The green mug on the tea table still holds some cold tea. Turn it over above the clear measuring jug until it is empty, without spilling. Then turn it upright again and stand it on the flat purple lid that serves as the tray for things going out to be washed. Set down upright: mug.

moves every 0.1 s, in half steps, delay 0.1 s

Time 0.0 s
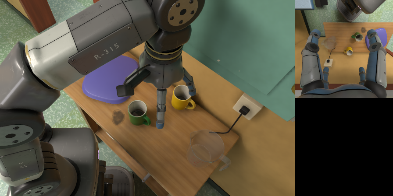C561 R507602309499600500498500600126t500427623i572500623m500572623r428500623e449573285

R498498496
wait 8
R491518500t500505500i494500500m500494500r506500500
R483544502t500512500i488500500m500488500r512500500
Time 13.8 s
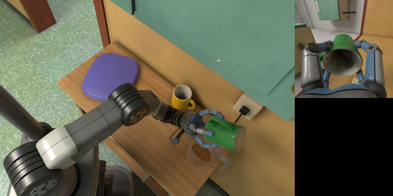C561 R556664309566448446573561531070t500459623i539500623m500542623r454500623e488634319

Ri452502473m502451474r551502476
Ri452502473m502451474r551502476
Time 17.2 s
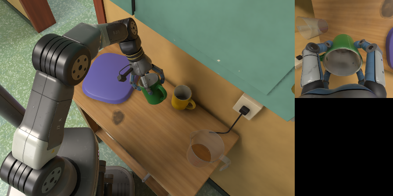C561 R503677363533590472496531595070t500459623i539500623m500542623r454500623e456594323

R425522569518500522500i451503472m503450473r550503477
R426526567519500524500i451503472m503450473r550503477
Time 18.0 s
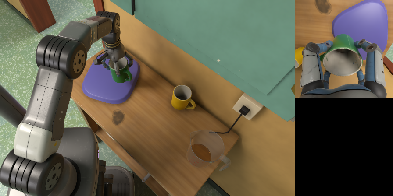C561 R471691394504600497491503600070t500459623i539500623m500542623r454500623e451605334

R443552551504500504500i451503472m503450473r550503477
R458548537i451503472m503450473r550503477
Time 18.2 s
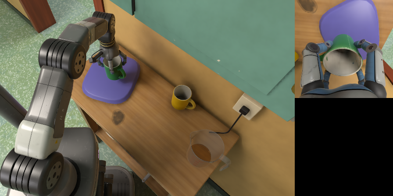C561 R463698402500600500491500600070t500459623i539500623m500542623r454500623e448615340

R472538521i451503472m503450473r550503477
R485528510i451503472m503450473r550503477
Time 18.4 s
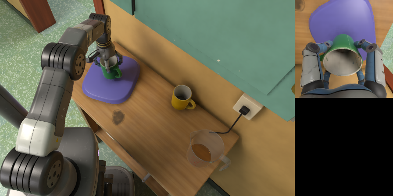C561 R460702405500600500491500600070t500459623i539500623m500542623r454500623e447618342

R493520504i451503472m503450473r550503477
R496516500i451503472m503450473r550503477
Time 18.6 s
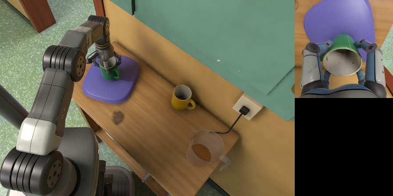C561 R459706406500600500491500600070t500459623i539500623m500542623r454500623e446623343

R496514497i451503472m503450473r550503477
Ri451503472m503450473r550503477
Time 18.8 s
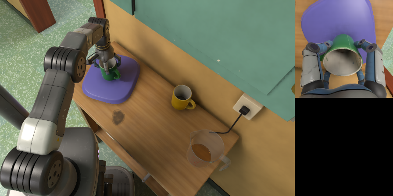C561 R459707406500600500491500600070t500459623i539500623m500542623r454500623e446624344

Ri451503472m503450473r550503477
Ri451503472m503450473r549503477
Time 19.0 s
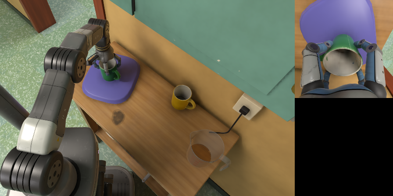C561 R459708406500600500491500600070t500459623i539500623m500542623r454500623e446624344

Rt500534487i451503472m503450473r549503477
R501498497t500527492i460502482m502459483r540502486
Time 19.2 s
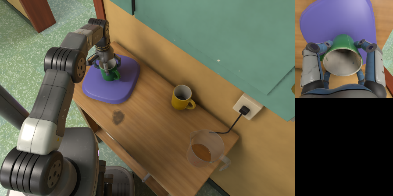C561 R459708406501600500491500600070t500459623i539500623m500542623r454500623e446624344

Rt500509498i485501497m501484497r515501498
Rt500499500i501500500m500501500r499500500
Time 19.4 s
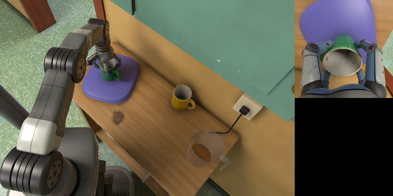C561 R459708406501600500491500600071t500458623i539500623m500542623r454500623e446624344

Rt500497500i503500500m500503500r497500500
Rt500496500i504500500m500504500r496500500
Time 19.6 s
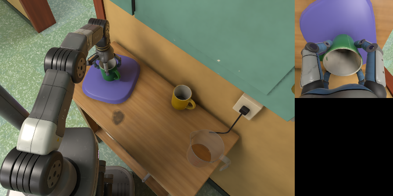C561 R459708406500600500491500600075t500456623i541500623m500544623r452500623e446624344

Rt500490500i513500500m500509500r491500500
Rt500492500i513500500r493500500
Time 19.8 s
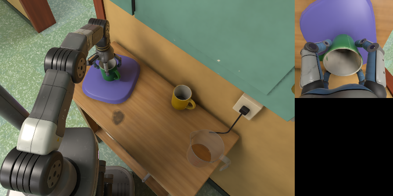C561 R459708406500600500491500600081t500452623i545500623m500547623r449500623e446625344

Ri508500500r499500500
Rt500499500i502500500m500502500
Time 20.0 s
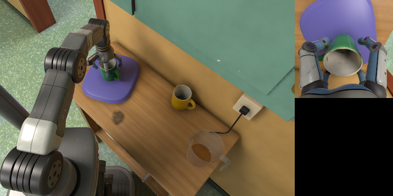C561 R459708406500600500491500600090t500448623i552500623m500551623r445500623e446625344

hold
R498494496t500495500i504500500m500505500r496500500
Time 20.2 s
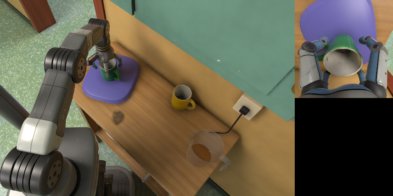C561 R459708406501600500491500600092t500447623i553500623m500553623r447500623e446625344

R498474496t500484500i516500500m500517500r484500500
R498446496t500481500i519500500m500519500r481500500
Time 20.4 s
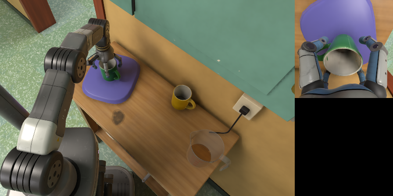C561 R459706406501600500491500600103t500442623i558500623m500558623r442500623e446623343

R499420494t500486500
R497402490
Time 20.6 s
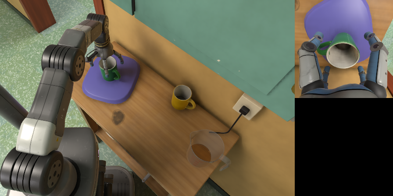C561 R459700406501600500491500600125t500431623i569500623m500569623r431500623e446621343

R495398480i502500500m500502500
R494404470
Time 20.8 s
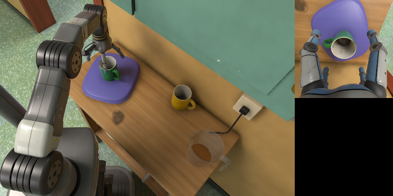C561 R458687405501600500491500600126t500427623i573500623m500573623r427500623e445611339

R492426466
R493452468
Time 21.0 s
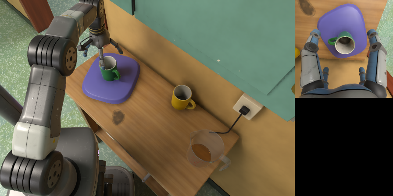C561 R458680402501600500491500600126t500427623i573500623m500573623r427500623e444607337

R495478480
R498492492
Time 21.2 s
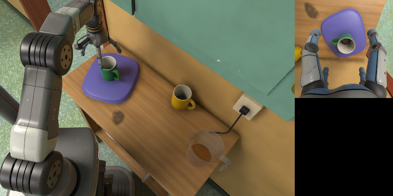C561 R457676399501600500491500600126t500427623i573500623m500573623r427500623e444601334

hold
hold
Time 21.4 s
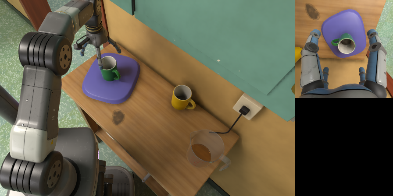C561 R457676399501600500491500600126t500427623i573500623m500573623r427500623e444601333

hold
hold
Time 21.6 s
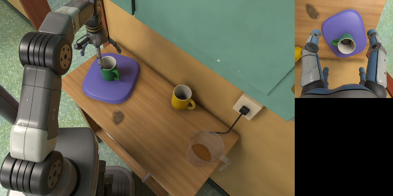C561 R457676399500600500491500600126t500427623i573500623m500573623r427500623e444601333

R501498497
hold
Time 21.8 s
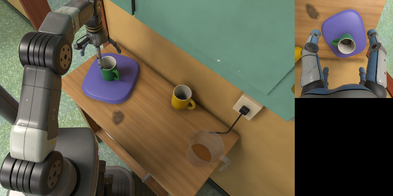C561 R457676399500600500491500600126t500427623i573500623m500573623r427500623e444601333

hold
hold
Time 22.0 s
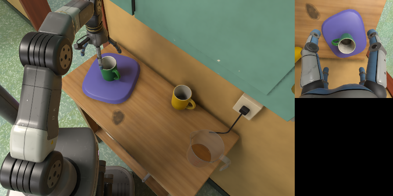C561 R457676399500600500491500600126t500427623i573500623m500573623r427500623e444601333

hold
hold
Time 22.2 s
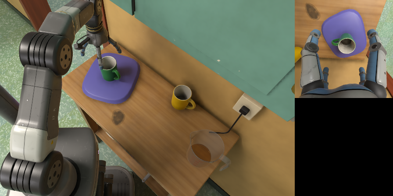C561 R457676399500600500491500600126t500427623i573500623m500573623r427500623e444601333

hold
hold
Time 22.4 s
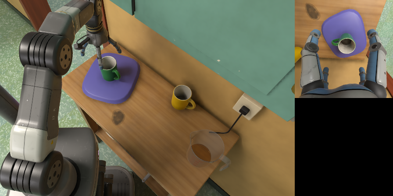C561 R457676399500600500491500600126t500427623i573500623m500573623r427500623e444601333

hold
hold
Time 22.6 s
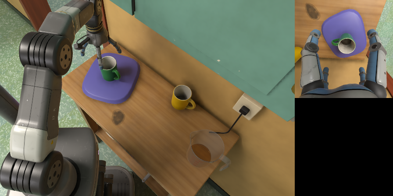C561 R457676399500600500491500600126t500427623i573500623m500573623r427500623e444601333

hold
hold
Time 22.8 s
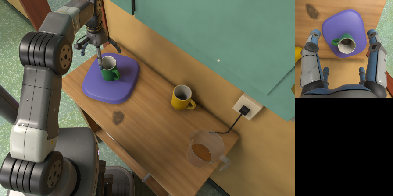C561 R457676399500600500491500600126t500427623i573500623m500573623r427500623e444601333

hold
hold
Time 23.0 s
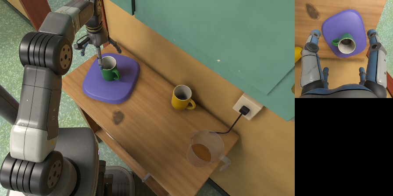C561 R457676399500600500491500600126t500427623i573500623m500573623r427500623e444601333

hold
hold
